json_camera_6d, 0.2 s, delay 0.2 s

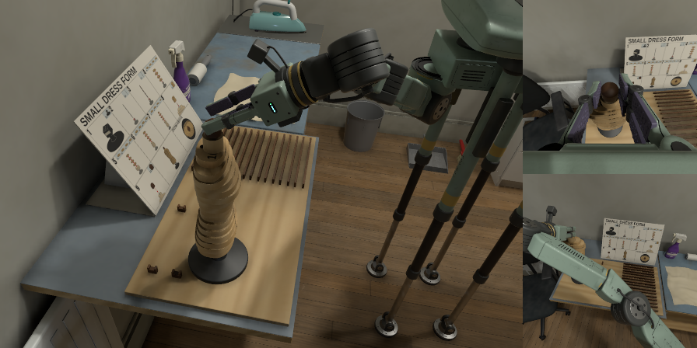R -73 -90 661, -83 25 49, 25 -62 74, 29. Base. Camera 756, 4 -76 -65
{"arm": {"position": [-0.073, -0.090, 0.661], "rotation": [-0.494, -0.743, -0.451, 0.252, -0.619, 0.744], "gripper": 0.029}, "base": [0.000, 0.000, 0.000]}

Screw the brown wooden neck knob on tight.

{"arm": {"position": [-0.074, -0.090, 0.664], "rotation": [-0.501, -0.739, -0.451, 0.252, -0.623, 0.740], "gripper": 0.044}, "base": [0.000, 0.000, 0.000]}
